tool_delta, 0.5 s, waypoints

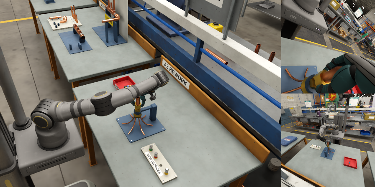R 10 860 977, -1 100 1, -93 -1 36, 30, tips 13 17 105, 20 59 106, 5 60 106. Base. Camera 1024, 2 63 78, 100 -3 0

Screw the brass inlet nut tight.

R499500500500500547482t501512498i499493498m500493497 B500500500
